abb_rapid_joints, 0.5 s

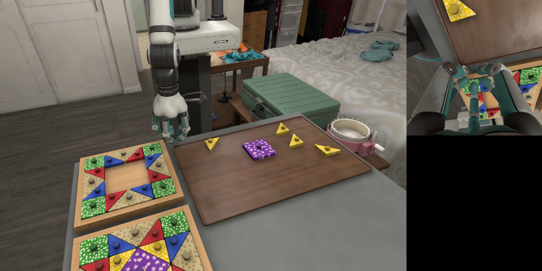R joints 16 34 122 -1 24 47, 472 -121 86, 0 0 -100, 46 -89 0, 26, tips 0 -21 146, 20 -7 146, 13 17 146, -13 17 146, -20 -6 146. Torso joints 712. Base. Camera 1124 -172 537, -80 18 -58, 25 97 -4
MoveAbsJ [16.3,33.6,122.4,-0.5,23.8,46.9], vmax, fine, tool0;
g_MoveTo 26.2;
Set_thumb [0.0,-21.2,146.1];
Set_index [19.5,-6.6,146.1];
Set_middle [12.5,16.8,146.1];
Set_ring [-12.5,17.0,146.5];
Set_little [-19.6,-6.3,146.1];
Set_torso [711.8];
Set_base [0.0,0.0,0.0];

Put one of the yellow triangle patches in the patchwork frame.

MoveAbsJ [0.6,31.0,128.6,0.2,20.3,24.9], vmax, fine, tool0;
g_MoveTo 26.1;
Set_thumb [0.0,-20.7,146.1];
Set_index [19.1,-6.6,146.1];
Set_middle [12.0,16.4,146.1];
Set_ring [-12.0,16.5,146.5];
Set_little [-19.1,-6.3,146.1];
